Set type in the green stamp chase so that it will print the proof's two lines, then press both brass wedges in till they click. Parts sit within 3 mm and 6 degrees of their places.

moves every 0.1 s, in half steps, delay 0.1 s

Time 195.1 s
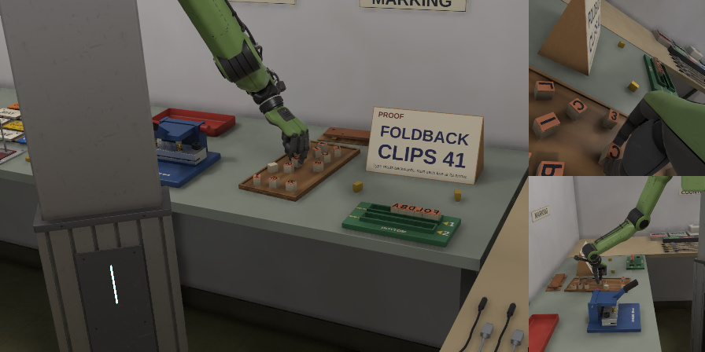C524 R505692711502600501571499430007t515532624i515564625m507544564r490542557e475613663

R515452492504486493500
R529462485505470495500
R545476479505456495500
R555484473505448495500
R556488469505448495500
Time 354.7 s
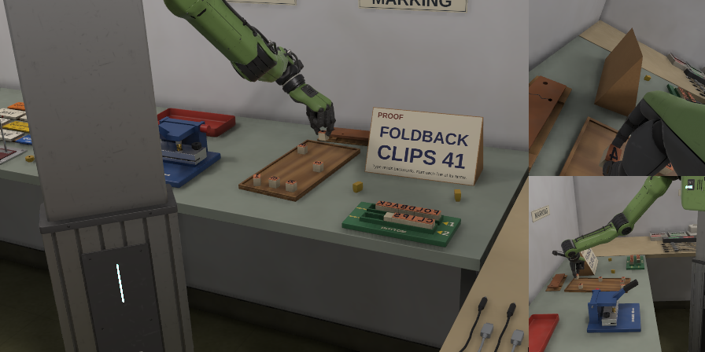C524 R526685735514599505581492442008t515530624i516562625m507544564r490541557e486619676

R519488468496444491500
R514488462497446489500
R511488459499450489500
R507494460498458493500
R504500468497468495500
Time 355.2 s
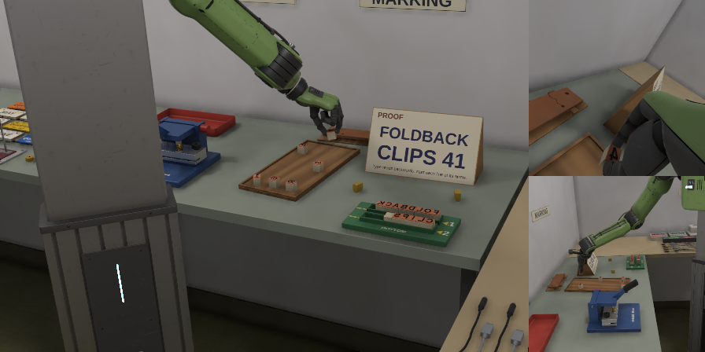C524 R531682726519598510597482486009t515530624i516562625m507545563r490542556e500614654

R501502482
R499502496500494500500
hold
hold
R500498500
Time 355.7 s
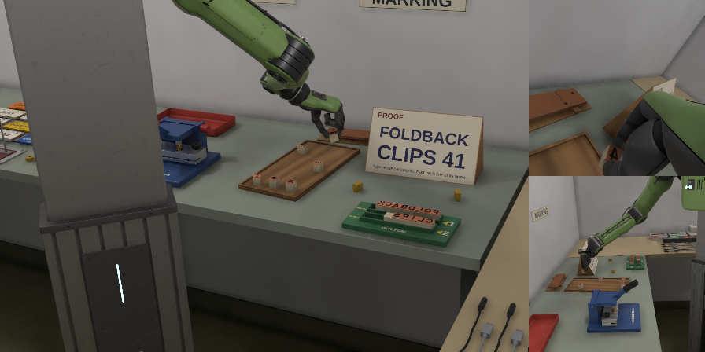C524 R531683723519598511598481497009t515530624i516562625m507545563r490542556e502611650

R501490498e500492500
R500474500e500474500
R500456500e500460500
R498446499e502450501
R501442498e504448499
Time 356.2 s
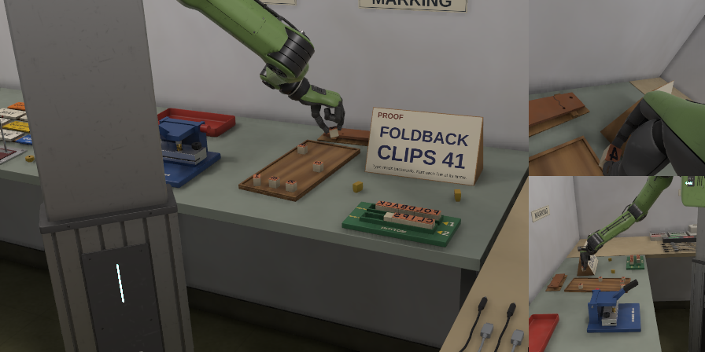C524 R531676723519597511598481497009t515530624i516562625m507545563r490542556e502604650

R501444498e504450499
R500452500e500454500
R500468500e496464501
hold
hold
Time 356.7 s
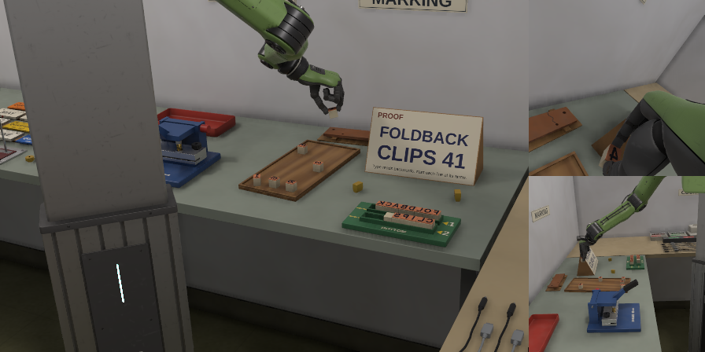C524 R531665723519598511598481497009t515530624i516562625m507545563r490542556e502593650

hold
hold
hold
B500500499
B500500489
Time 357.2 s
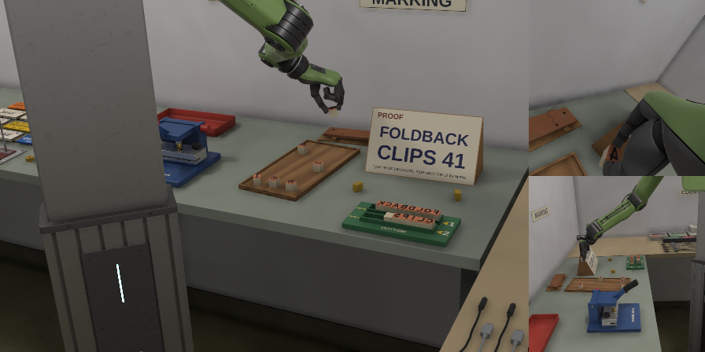C524 R531665723519598511598481497009t515530624i516562625m507545563r490542556e502594650

B500500472
R501500496 B500500453
B500500440
R503500497 B500500433
R501500498 B500500433
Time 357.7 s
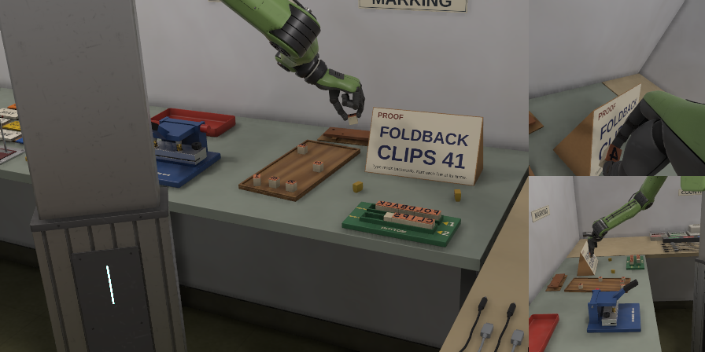C524 R546665700521598508596481481009t515530624i516562625m507545563r490542556e506594633

B500500439
R498498501 B500500453
B500500471
R499498504
R498498506
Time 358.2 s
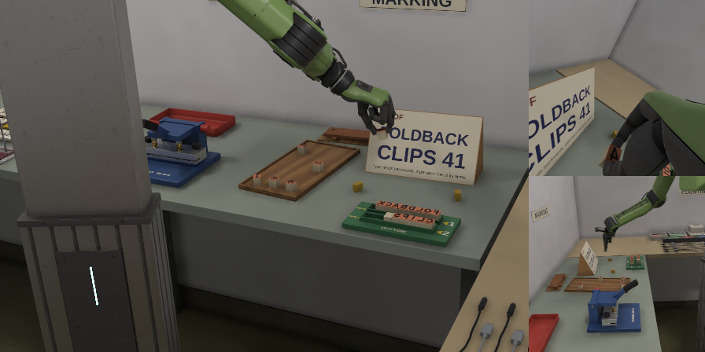C524 R557665678522597505593481467009t515530624i516562625m507545563r490542556e507594617

hold
hold
hold
hold
R505510489500490500500
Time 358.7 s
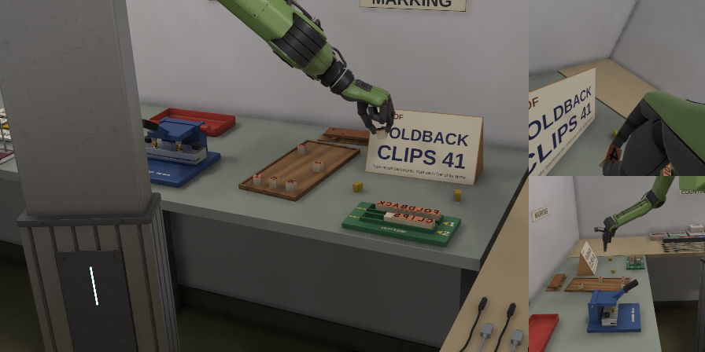C524 R556665679522598505593481467009t515530624i516562625m507545563r490542556e507594618

R510520478498478501500
R514530462497464503500
R515536450496456507500
R513536443494450509500
R509534442493448511500
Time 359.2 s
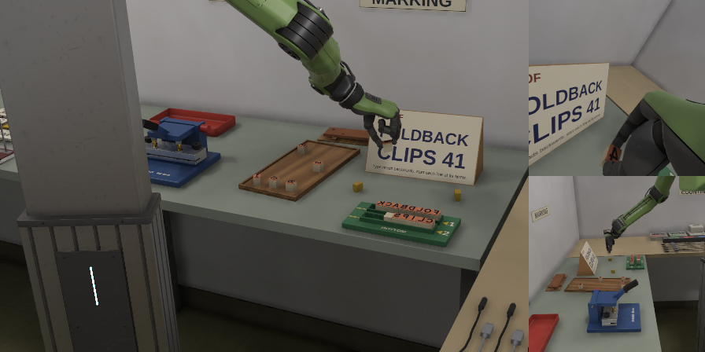C524 R559672671517598507598484494009t515530624i516562625m507545563r490542556e509588611

R505530443492448514500
R499524442492448514500
R495520441491450516500
R492516438493450517500
R489512435493450519500
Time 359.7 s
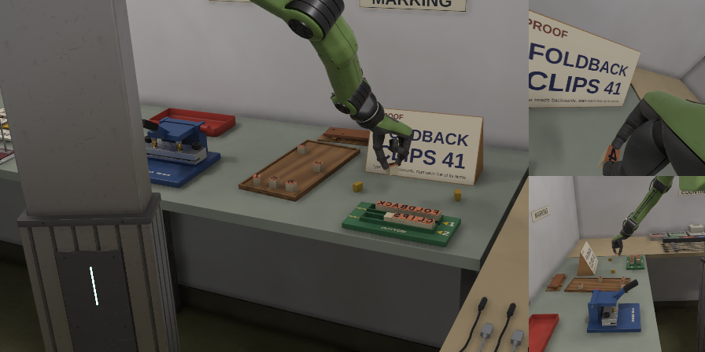C524 R559679654499600503590499544009t515530624i516562625m507545563r490542556e514574601

R486510430493448517500
R482510427496448515500
R480510422500448515500
R471514422505452512500
R466516427511458507500
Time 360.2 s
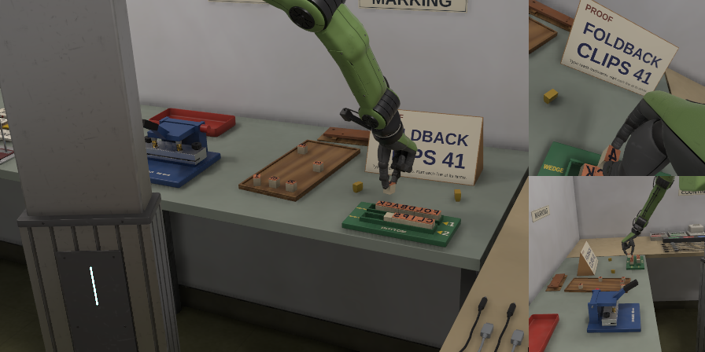C524 R554682634487599497561510579009t515530624i516562625m507545563r490542556e513571596

R466520443512468503500
R469520463510480501500
R480512482506490500500
R491504495
hold
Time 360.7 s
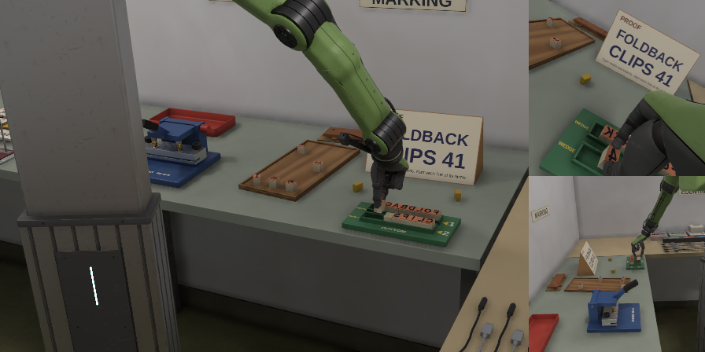C524 R548686625486599502546505589009t515530624i516562625m507545563r490542556e507577592

hold
R502506501501500498500
R502512501503502495500
R500518500503502495500
R500518500503502495500
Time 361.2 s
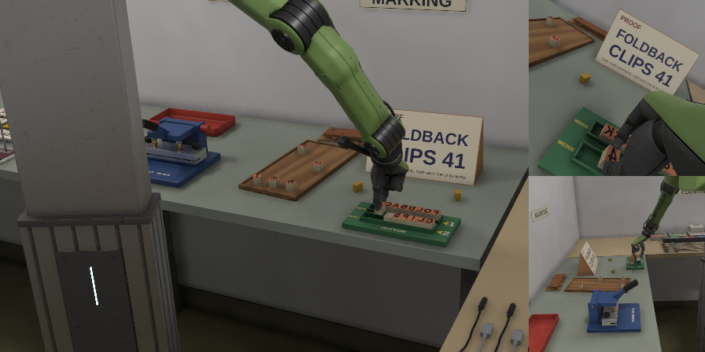C524 R548688625488599504547503588009t515530624i516562625m507545563r490542556e506581593

R500516500502502494500
R498516499501502496500
R500514500501502496500
R500510500501502496500
R501508498
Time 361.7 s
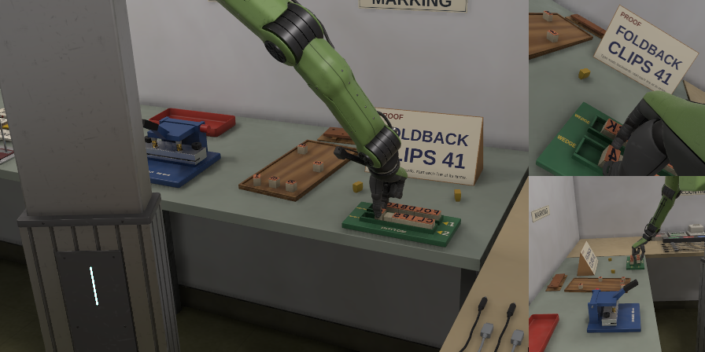C524 R548692625492600505548499587009t515530624i516562625m507545563r490542556e503585594

R503504497
hold
hold
R500500500500500500500
hold
Rt501509498i501493498r500501500
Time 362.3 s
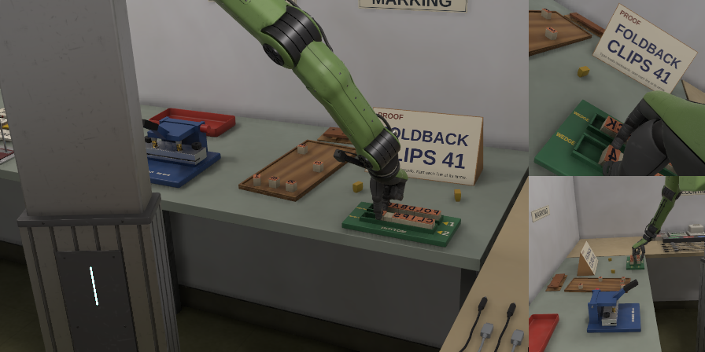C524 R549693625493600505549499587009t515530624i516562625m507545563r490542556e502586594

R500500500t500503499i500498499r500501500
Rt500499500i500501500r500499500
Rt500498500i500502500r500499500
Rt500497500i500502500
Rt500498500
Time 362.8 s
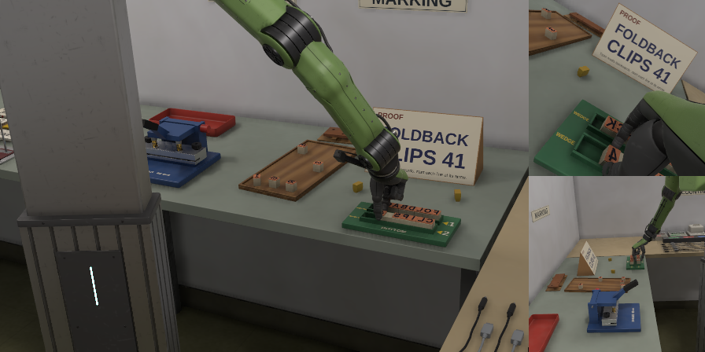C524 R549693625493600505549499587012t515528624i515564625m507545563r490542556e502586594

R500496500t500497500i500503500m500500502r500500502
R502480501502500507500i500503500m500499506r500499505
R501464504503496511500i500503500m500498507r500498506
R484460527503486511500m500499507r500498506
R465468555502476509500m500500505r500499505
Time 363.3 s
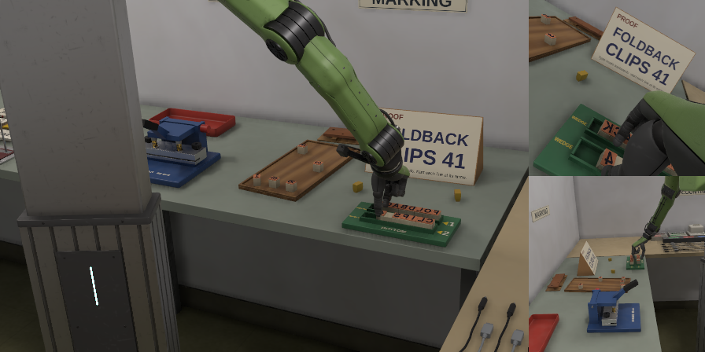C524 R549688626488599506547500588016t515525624i515568625m507543570r490540561e506581593

R437484578502470501500m500500502
R416498587502470494500m499501502
R403506590503472488500
R400506587504474486500r500500501
R399506585505478483500
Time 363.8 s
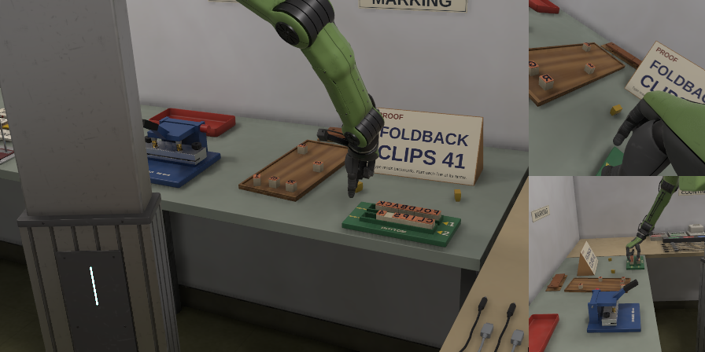C524 R532686644488599505526498597017t515525624i515569625m506543574r490540565e508577592

R399502583505482483500
R399500585505486481500
R399496585503488480500
R399496585501492480500
R399496585499494481500
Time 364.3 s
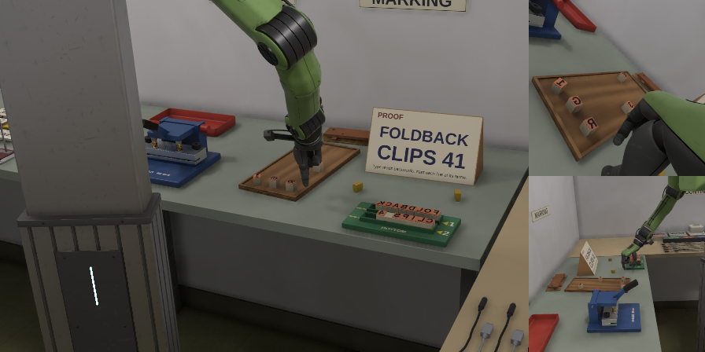C524 R504686668506600508509492599017t515525624i515569625m506544574r490540566e495590589

R400502581494496484500
R404506572489498487500
R417508554488498493500
R436508537488498497500
R463508515
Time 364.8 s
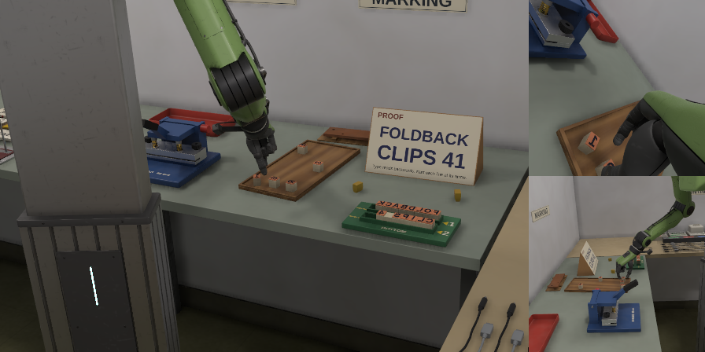C524 R481688686518598501506498600017t515525624i515569625m506544574r490540566e471609596

R485504502498500501500
hold
hold
hold
hold
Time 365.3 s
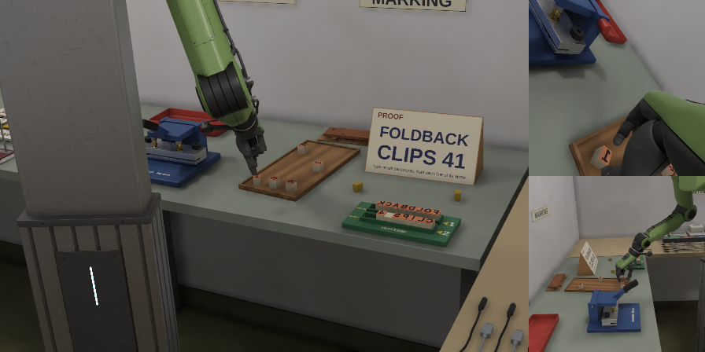C524 R478688687517598499505500600017t515525624i515569625m506544574r490540566e469610597

R504508509501498498500
R508518517
R507524514501498498500
R503524505
R500524500
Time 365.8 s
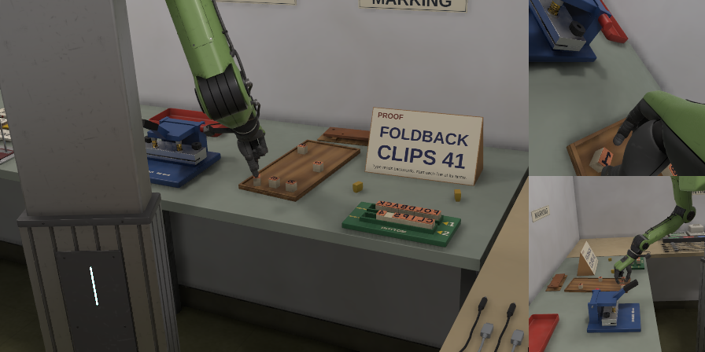C524 R479692689519598500504500600017t515525624i515569625m506544574r490540566e468612600

R500520500
R500512500
hold
hold
Rt500503500i499497500
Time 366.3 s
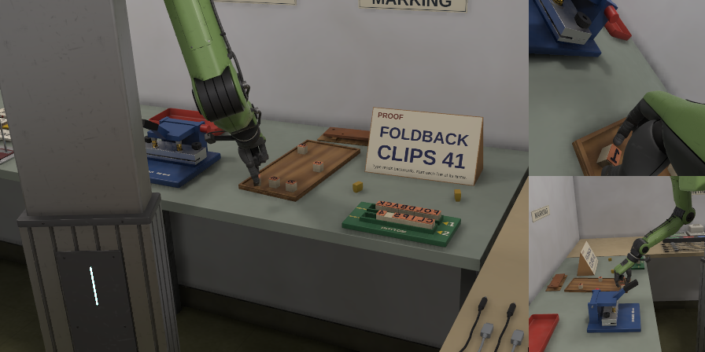C524 R479695689519598500504500600017t515525624i515569625m506544574r490540566e467613601

Rt500504500i500491500
Rt500504500i500496500
Rt500504500i500495500
Ri500497500
Rt500501500i500498500
Rt501504499i501495498m500500499r500501499
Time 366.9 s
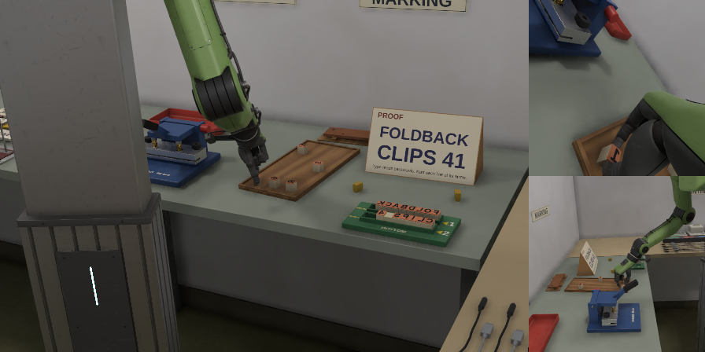C524 R479695689519598500504500600010t515529624i515563626m506544574r490540566e467613601

Rt501509498i502491497m500500497r500500497
Rt501511497i502490497
Rt501512497i501490497m500500497r500500497
Rm500500497r500500497
Ri501489497m500500497r500500497
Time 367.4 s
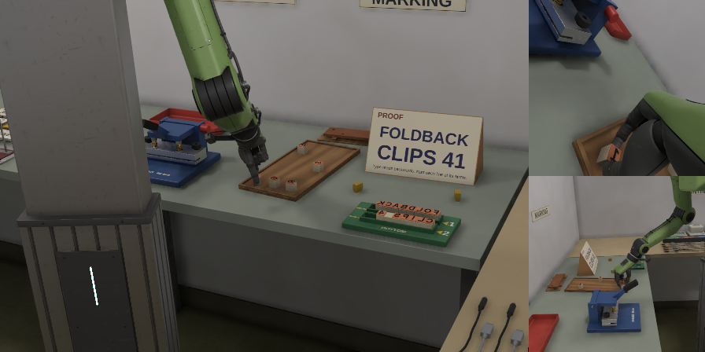C524 R479695689519598500504500600008t515530624i516562625m506544571r490540562e467613601

Rm500500497r500500497
R500496500
R500484500m500500497r500501497
R500468500
R501448502502500501500m500500497r500501498
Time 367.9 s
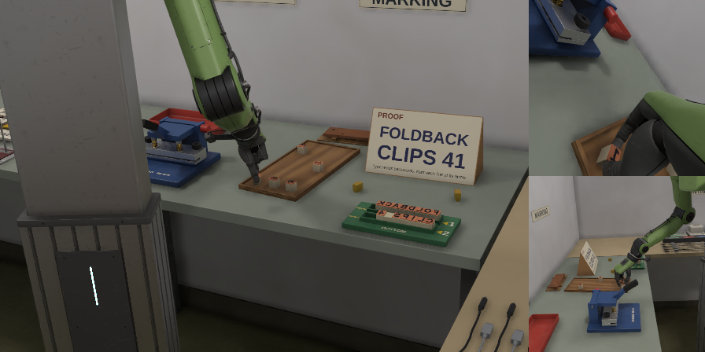C524 R479693689519598500504500600008t515530624i516562625m506544566r490541558e468612600

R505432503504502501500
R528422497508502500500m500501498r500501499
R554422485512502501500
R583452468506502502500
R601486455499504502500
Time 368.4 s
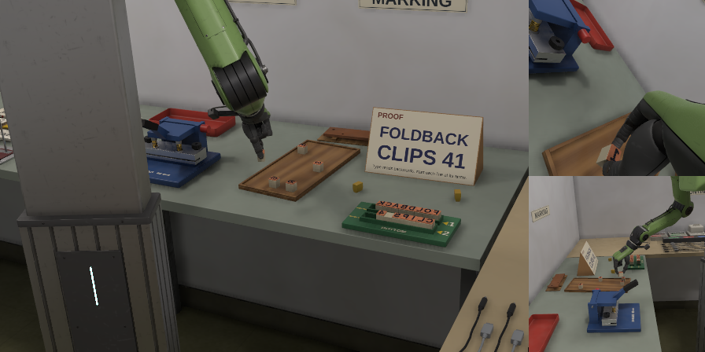C524 R485677689519598505505494600009t515530624i516562625m506545563r490542556e481603594

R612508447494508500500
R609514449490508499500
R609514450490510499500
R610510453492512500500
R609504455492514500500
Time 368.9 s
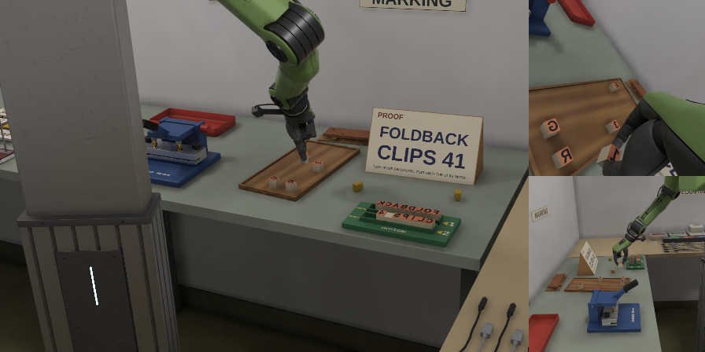C524 R512677676518598499511499599009t515530624i516562625m506545563r490542556e505583595

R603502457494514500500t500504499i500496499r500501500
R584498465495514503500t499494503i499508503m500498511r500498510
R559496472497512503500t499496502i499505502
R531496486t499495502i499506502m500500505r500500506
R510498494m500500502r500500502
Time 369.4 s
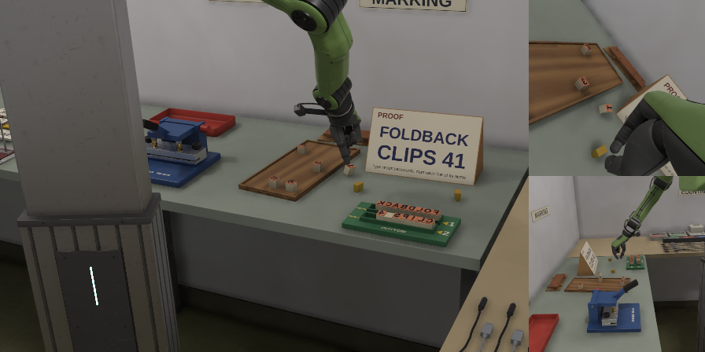C524 R535677665515599492523505597000t515536624i516558625m506543572r490540564e515571600

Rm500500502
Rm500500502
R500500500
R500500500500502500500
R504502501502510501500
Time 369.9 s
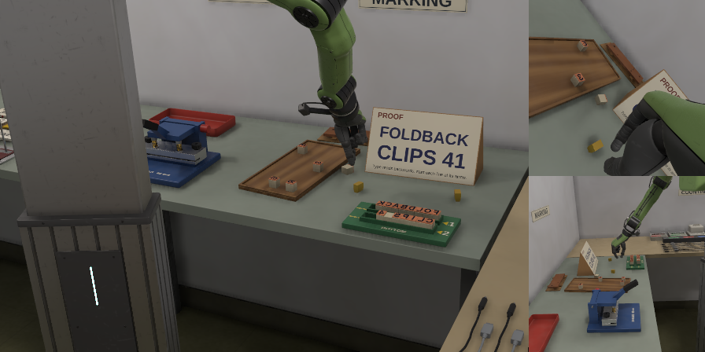C524 R537677665515599491524505597003t515534625i516560625m506543574r490540566e516571601

R509504505503524503500
R516508509505538503500
R520512510509550505500
R520514512511556505500
R520514510511560505500
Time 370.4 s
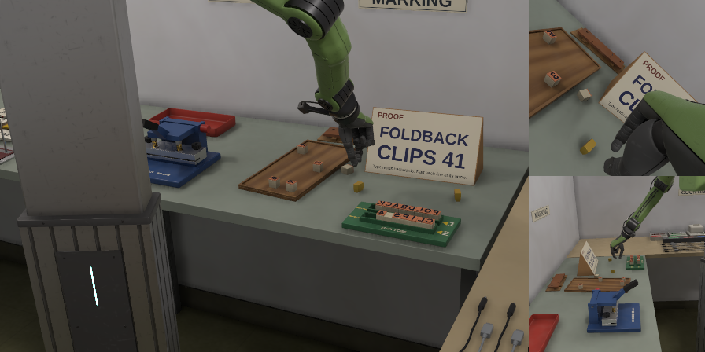C524 R541679667508599493556501583003t515534625i516560625m506543574r490540566e512577600

R518514509511560505500
R518514509513558506500
R516514509513558506500
R518514509514558504500
R518514509514558504500
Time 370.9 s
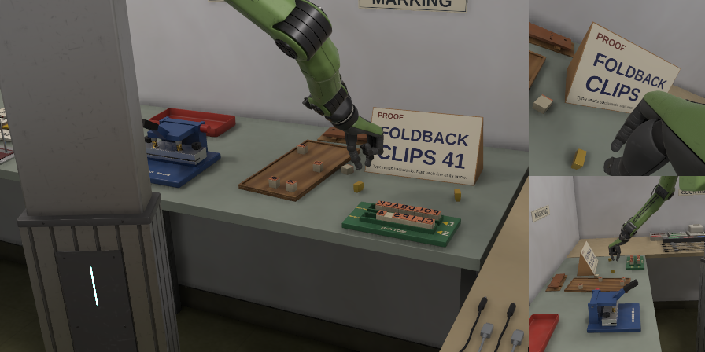C524 R544683669502600501588498548003t515534625i516560625m506543574r490540566e508585602

R519514507512558501500
R517512507512558501500
R515512506512556501500
R513510506510546501500
R509508505506534500500
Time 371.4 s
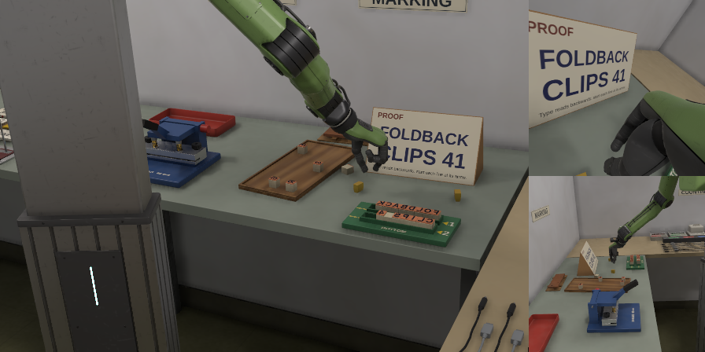C524 R549687671503599513600497495003t515534625i516560625m506543574r490540566e501596609

R505504503504518499500
hold
R500498500500500500500
hold
B500500501
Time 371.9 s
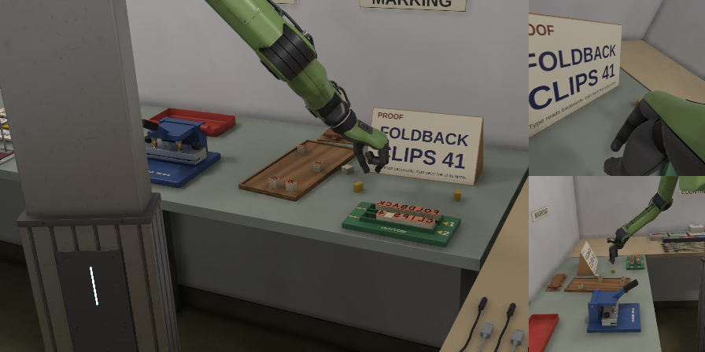C524 R550687671505599514599497486003t515534625i516560625m506543574r490540566e500598611

R500500500 B500500509
B500500526
R499500502 B500500545
B500500557
R497500505 B500500559
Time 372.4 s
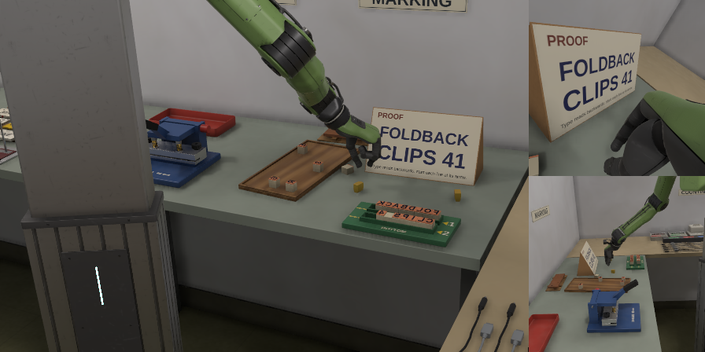C524 R545687684503599515600497495003t515534625i516560625m506543574r490540566e501598618

B500500552
B500500536
R501498496 B500500516
R502500494
R503500495
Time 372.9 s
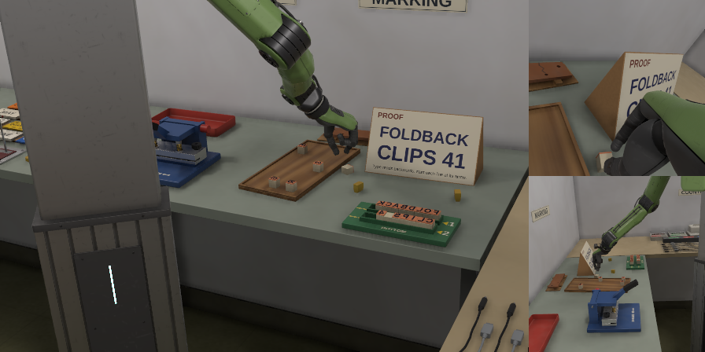C524 R535687703502599514600497509003t515534625i516560625m506543574r490540566e500598633

hold
hold
hold
R499502502502510501500t500496500i499504500
R501504502504524501500t500491500i499509500
